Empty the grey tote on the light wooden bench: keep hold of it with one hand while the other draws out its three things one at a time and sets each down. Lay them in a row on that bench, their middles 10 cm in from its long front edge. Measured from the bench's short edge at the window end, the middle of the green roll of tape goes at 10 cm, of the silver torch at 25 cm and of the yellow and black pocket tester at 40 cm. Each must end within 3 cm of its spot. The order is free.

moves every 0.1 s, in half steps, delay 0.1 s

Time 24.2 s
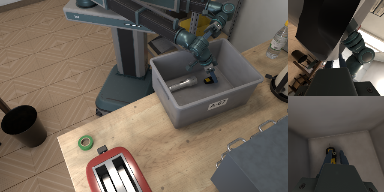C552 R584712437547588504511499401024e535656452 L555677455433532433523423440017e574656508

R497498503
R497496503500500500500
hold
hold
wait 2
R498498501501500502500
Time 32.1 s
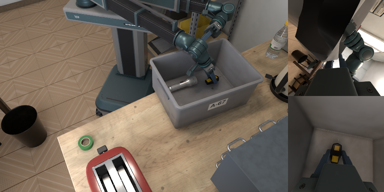C552 R581711436549587508540485410038e533656449 L555677455433532433523423440017e574656508

R491436471476508455500
R488434466469510461500
R484436461463512467500
R479436458458516473500
R476438457456518478500
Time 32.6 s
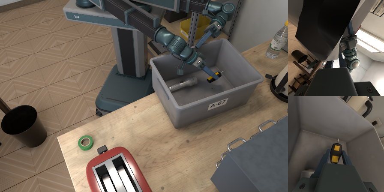C552 R578695426577561481521449417038e513656456 L555677455433532433523423440017e574656508

R470436457454518485500
R466436456452518487500
R460434458453520491500
R451430456452520494500
R443426457452520494500
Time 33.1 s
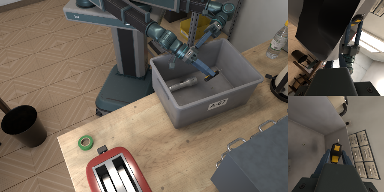C552 R568679413576536446500416445038e504656465 L555677455433532433523423440017e574656508

R430428455456520494500
R416434452461522497500
R406444451468520499500
R401456455477518499500
R396470454485518498500
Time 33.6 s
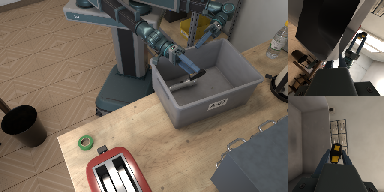C552 R547663400564510424491403479038e492656468 L555677455433532433523423440017e574656508

R396480454491516499500
R394492455496516501500
R395504457501514504500
R398524460511510507500
R403546465519506513500
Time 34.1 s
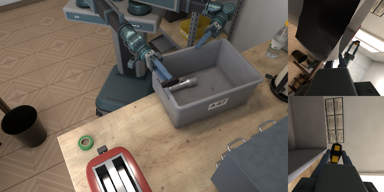C552 R519662387553508415490402485038e474656463 L555677455433532433523423440017e574656508

R420572472531500518500
R438590483540496521500
R456596494542492523500
R473596506545490524500
R481592514547488523500
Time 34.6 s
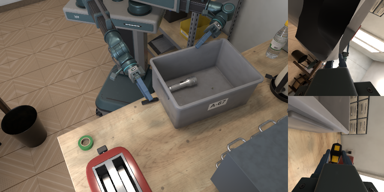C552 R502684382551544426509412454038e459656453 L555677455433532433523423440017e574656508

R486584517546486521500
R489576518544484522500
R491570519544484522500
R492560521546484521500
R491552519546484521500
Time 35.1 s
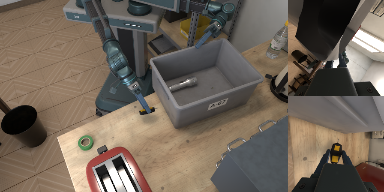C552 R499706386546579460533443425038e460656437 L555677455433532433523423440017e574656508

R493542517544484522500
R494532514542486523500
R495520510538486522500
R496510507531488520500
R495504506524492516500
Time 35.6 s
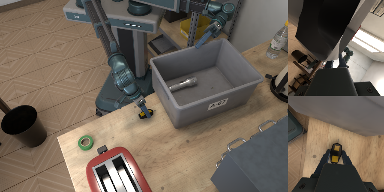C552 R498716389530595500552483416038e467656415 L555677455433532433523423440017e574656508

R495500504518494511500
R495496504513494509500
R497496503508496506500
hold
hold
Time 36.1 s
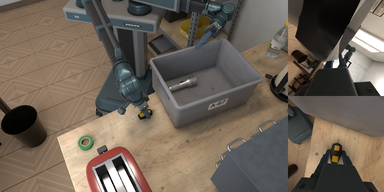C552 R497717390521597514557500418038e473656405 L555677455433532433523423440017e574656508

R501496502500500500500
hold
R499496502500500500524
hold
hold
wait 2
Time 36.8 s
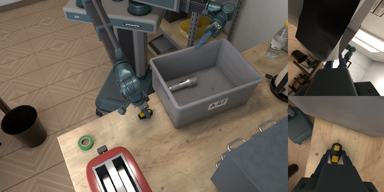C552 R497717390521597515557500418038e473656404 L555677455433532433523423440017e574656508

hold
hold
hold
R501494502503502497500
R504490505509508495500
R506486506516514491500
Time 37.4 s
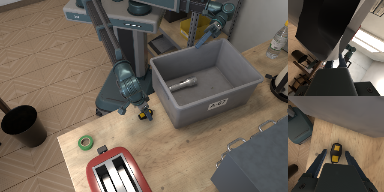C552 R497717390522596516557500418062e473656404 L555677455433532433523423440017e574656508

R509478508523520487500
R510470512529524485500
R512462517535526483500
R511456524537526483500
R506450527537526485500
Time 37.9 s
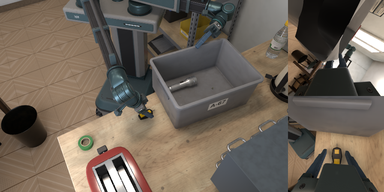C552 R500711392537587532541515410062e467656397 L555677455433532433523423440017e574656508

R505446530539526484500
R506440527542526485500
R505436524542526485500
R505434522542524485500
R505430522542522487490
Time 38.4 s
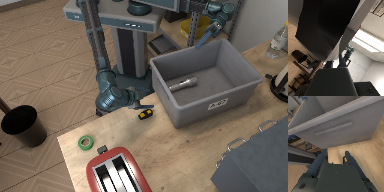C552 R502697399559565549522545413062e457656393 L555677455433532433523423440017e574656508

R503428518542522487500
R505426517543522489500
R507426517545520488500
R508426514545518490500
R508426514545518490500
